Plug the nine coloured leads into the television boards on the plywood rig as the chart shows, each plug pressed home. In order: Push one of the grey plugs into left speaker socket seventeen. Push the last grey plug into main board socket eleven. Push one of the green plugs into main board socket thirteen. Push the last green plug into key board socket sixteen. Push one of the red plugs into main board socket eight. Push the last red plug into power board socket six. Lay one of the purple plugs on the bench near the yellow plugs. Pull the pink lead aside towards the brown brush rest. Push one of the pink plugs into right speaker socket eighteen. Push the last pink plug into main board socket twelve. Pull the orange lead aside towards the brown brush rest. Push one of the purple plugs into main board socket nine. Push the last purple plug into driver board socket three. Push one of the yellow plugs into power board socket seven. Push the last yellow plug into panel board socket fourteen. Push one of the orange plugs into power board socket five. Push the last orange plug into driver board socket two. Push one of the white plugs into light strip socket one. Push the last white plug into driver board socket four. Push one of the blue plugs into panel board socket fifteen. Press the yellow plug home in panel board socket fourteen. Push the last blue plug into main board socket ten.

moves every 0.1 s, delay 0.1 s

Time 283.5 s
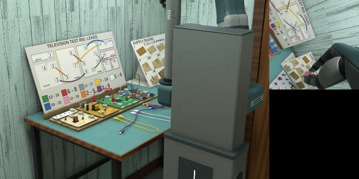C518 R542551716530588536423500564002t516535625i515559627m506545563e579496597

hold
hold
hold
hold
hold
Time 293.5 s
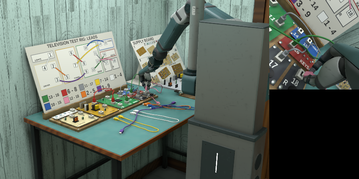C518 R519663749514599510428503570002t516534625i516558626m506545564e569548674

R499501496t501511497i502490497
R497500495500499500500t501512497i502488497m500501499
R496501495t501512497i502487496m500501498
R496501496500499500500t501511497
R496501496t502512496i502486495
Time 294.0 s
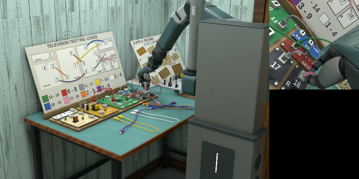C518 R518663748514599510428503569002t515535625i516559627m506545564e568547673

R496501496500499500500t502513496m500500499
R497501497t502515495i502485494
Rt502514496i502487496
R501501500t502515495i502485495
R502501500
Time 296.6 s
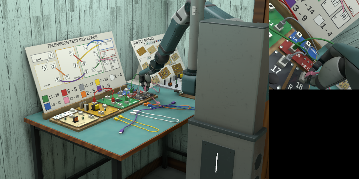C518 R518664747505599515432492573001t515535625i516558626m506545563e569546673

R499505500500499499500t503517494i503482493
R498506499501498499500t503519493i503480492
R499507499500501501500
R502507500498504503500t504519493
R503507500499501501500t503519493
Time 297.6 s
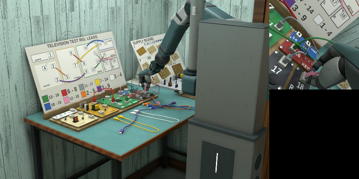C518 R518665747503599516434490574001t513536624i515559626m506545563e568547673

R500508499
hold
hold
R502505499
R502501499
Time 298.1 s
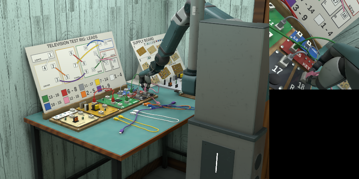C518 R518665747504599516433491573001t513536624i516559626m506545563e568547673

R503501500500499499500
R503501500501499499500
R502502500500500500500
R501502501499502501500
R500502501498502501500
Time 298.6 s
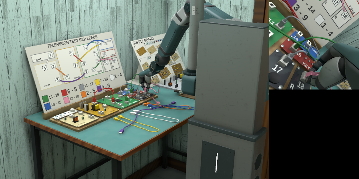C518 R518665747504599516432491573001t513536624i516559626m506545563e568547673

R499503501498502501500
R499503500499501500500
R499503498501498499500
R501504498502497498500
R503504499
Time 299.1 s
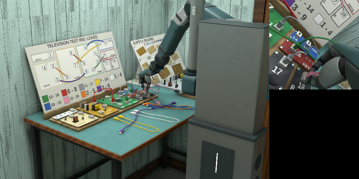C518 R517665747504599516433491573001t513536624i516558626m506545563e568547673

R503505500
R502505501499502500500
R501505501498503501500
R500506501498503501500
R500506500499501500500
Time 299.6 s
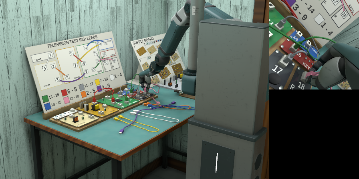C518 R518665747503599515434491574001t513536624i516558626m506545563e568548673

R501506499500499499500
hold
R501506500500499499500
hold
hold
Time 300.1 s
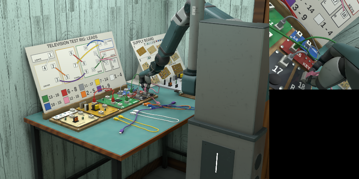C518 R518666747504599516433491574001t513536624i516558626m506545563e568548673

R500504500
R500502500t503516495i503482494
Ri503483494
Rt503515496i503484495
Rt503514496i503485495
hold
Rt502510497i501489496
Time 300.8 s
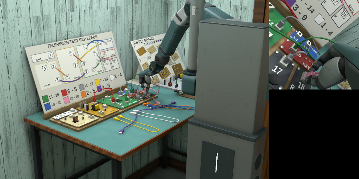C518 R518665747504599516433491574001t514535625i517558627m506545563e568547673

Rt501504499i500496499
Rt500499500i500501500
Rt500497500i500503500
Rt500495500i500505500
Rt501494500i499506499m500498504
Rt501497500i499504499m500499505
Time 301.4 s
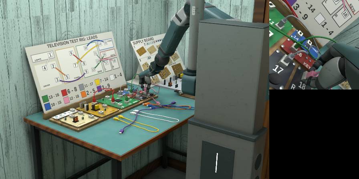C518 R518666747504599515433491574009t514529625i516564626m506544564e568548673

Rt501500500i499501499m500499511
R499500499t501501500
R496495495500499500500i500498500m500500508
R493488490500498500500m499501508
R492479489499497499500m499501508
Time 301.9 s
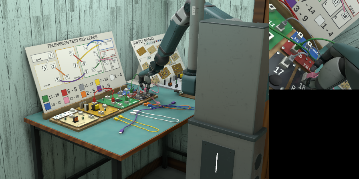C518 R516663744504599515432491572009t515530625i515564626m506543577e568546672

R492470491498498498500m500501502
R494463494496499497500m500500497
R496460496494499496500m500500496
R497472498
R499489499498500498500m500500498
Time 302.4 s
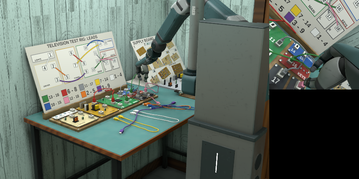C518 R513647742508599510430499571009t515530625i516563626m506544576e570535666

hold
hold
R500500500500500500500
hold
R503498488501496499500
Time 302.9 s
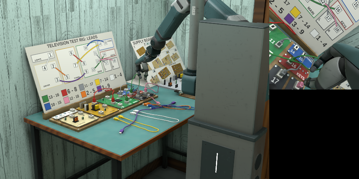C518 R513647742509599509430500571009t515530625i516563626m506544574e570535666

R508494466504490496500
R513489449507485495500
R515488443508483494500
R512492454506486495500
R506497476
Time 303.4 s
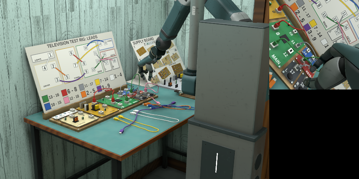C518 R519643720513597522416499554009t515530625i516563626m506544574e572521655

hold
hold
hold
B504500500
B513500500
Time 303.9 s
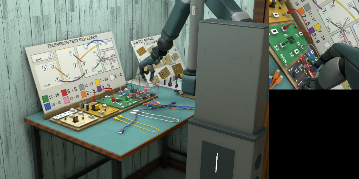C518 R519642719514597522415500552009t515530625i516563626m506544574e573520655

B528500500
B542500500
B553500500
B560500501
B563500501
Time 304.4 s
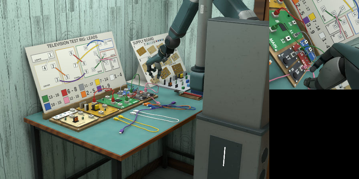C518 R535643738514597522415500552009t515530625i516563626m506544574e586520672

B561500501
B556500500
B547500500
B535500500
B520500500
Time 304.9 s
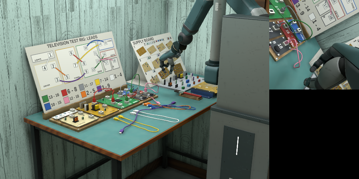C518 R550643756513597522415500552009t515530625i516563626m506544574e603520692

hold
hold
hold
hold
hold
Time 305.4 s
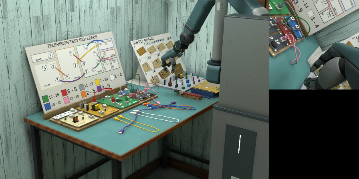C518 R551643758514597522415500552009t515530625i516563626m506544574e604520693

hold
hold
hold
R489505475506487497500t501498500i500503500
R478509450512475495500
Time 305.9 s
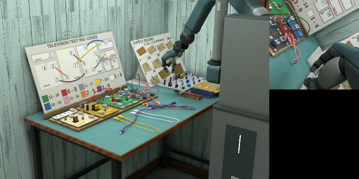C518 R550643755513596525412500547009t515530625i516563626m506544574e603520692

R474512438516470495500t500498500
R475513440516471496500
R478517447514475498500
R481520456511480499500
R486526468508486500500
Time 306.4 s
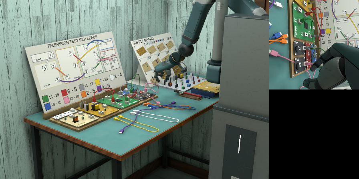C518 R537650729502585553400500502012t515528625i516566626m506544574e593522683

R490530477505491501500
R493532483504494501500
R495530486503495500500
R497519491502497500500
R498507496
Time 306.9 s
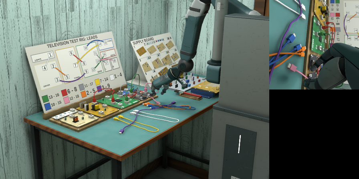C518 R533665721495581558400500491012t515528625i516566626m506544574e583534685

hold
hold
R500512496505496501500
R501524493509493501500
R501527493508494501500
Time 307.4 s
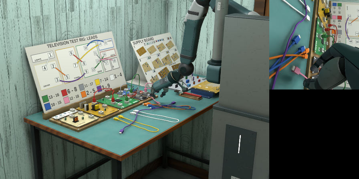C518 R533671719490576564401500484012t515528625i516566626m506544574e580539685

R500521496505496501500
R500511498
R500504499
hold
hold
Rt500507500i500495500
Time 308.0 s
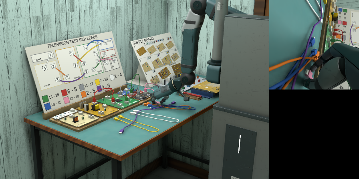C518 R533675719488574566402500482012t515528625i515565625m506544574e577545686

hold
Ri500495500
Rt501506500i501493500
Rt501506500i501493500
Rt501502499i501496499
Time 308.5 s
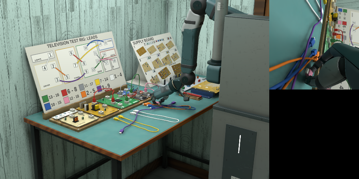C518 R533675718488574566402500482003t515535625i515561627m506544574e577545686

Rt501505498i501493497m500500498
Rm500500497
R501501501495504499500t500508498i501491498
R500500502486510498500m500500497
R499500504479516497500
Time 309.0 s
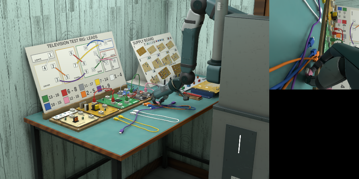C518 R533674719492579560401499488002t515535625i515560626m506544571e578543686

R498501505477519498500t501507498m500500497
R498501506477521499500
R498502508478523501500i501493498m500500497
R498503509479526503500
R499503509479528505500
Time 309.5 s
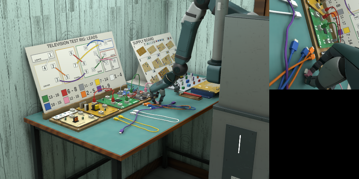C518 R532674720506597525403499526003t514533625i516558626m506544567e581539687

R499503509480529507500
R500503509481530509500
R500504509483530511500
R501504508484530513500t504510498i501496499m500500499
R501504507485529515500
